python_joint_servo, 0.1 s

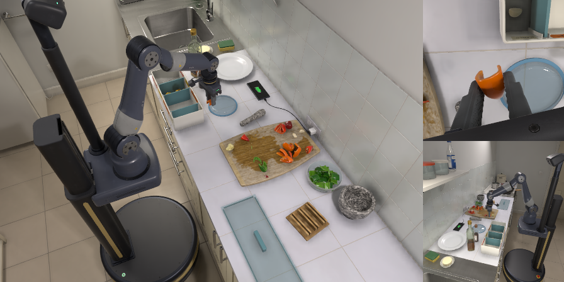R joints -19 34 84 -1 61 5, 497 153 146, 1 -1 -100, -26 97 -1, 26. Torso joints 580. Base. Camera 118 -925 1226, 21 60 -77, 93 -37 -4
arm.servo_j([-0.340, 0.590, 1.472, -0.011, 1.070, 0.087])
arm.gripper.move(0.026)
torso.move(0.580)
base.move(0.000, 0.000, 0.000)

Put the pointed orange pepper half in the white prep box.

arm.servo_j([-0.462, 0.531, 1.554, -0.004, 1.046, 0.268])
arm.gripper.move(0.023)
